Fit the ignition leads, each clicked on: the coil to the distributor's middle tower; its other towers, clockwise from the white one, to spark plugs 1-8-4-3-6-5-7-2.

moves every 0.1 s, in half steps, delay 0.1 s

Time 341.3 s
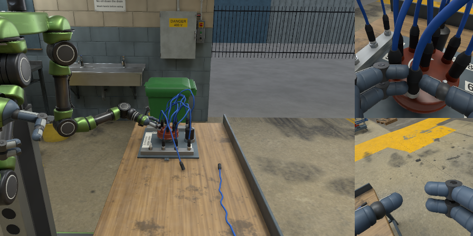C522 R434564367580540455449508415026t500478629i512521630m488521631e374621411 L478662628585541533536501407010t500514628i512487629m488487630e357642574

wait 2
Lt500484489i500512494m500514493
Lt500494497i500504498m500505498
Lt500501500i500499500m500499500
Lt500502500i500498500m500498500
Lt500503500i500497500m500496500
Lt500503499i500496500m500495500
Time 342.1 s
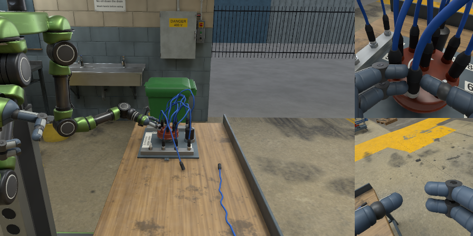C522 R434564367580540456449508415026t500478629i512521630m488521631e374621411 L478662628585541533535501406013t500516628i512485629m488486630e357642574

Lt500505500i500494500m500494500
Lt500506501i500496501
Lt500504501
Lt500501501
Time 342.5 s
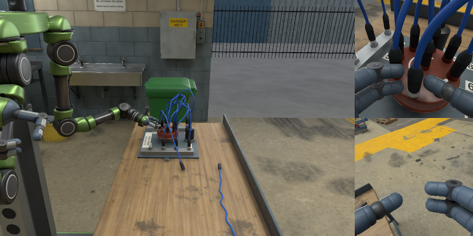C522 R434564367580540456449508415026t500478629i512521630m488521631e374621411 L478663629585541533535501406023t500521628i512480629m488480630e357642574

R498500504 L498496501
R507510512507500503500 L493480500
R518524522513502506500 L486460497
R535542537525504510500 L466434491
